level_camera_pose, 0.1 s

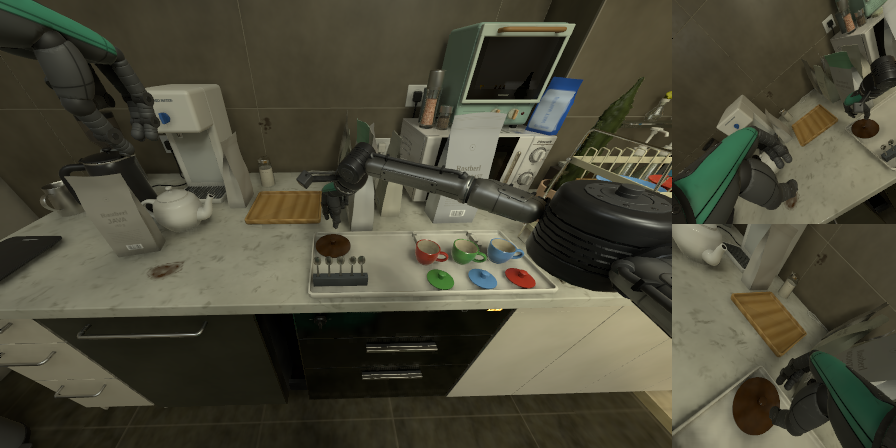R -10 351 509, 0 100 0, -35 0 94, 30, tips 15 24 125, 24 69 126, 6 69 125, -10 40 66, -22 39 59. L -248 74 285, 0 99 17, 0 17 -99, 23, tips 15 -28 125, 23 -66 126, 6 -66 125, -10 -40 66, -21 -39 60. Base. Head 0 30. Camera 471, 0 59 81, 100 0 0
R498588377500600500465500594030t500500500i500500500m500500500r500500500l500500500 L438518321500599517500517401023t500500500i500500500m500500500r500500500l500500500 B500500500 E500500

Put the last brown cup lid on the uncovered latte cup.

R498593379500600500465500594030 Lm500499500
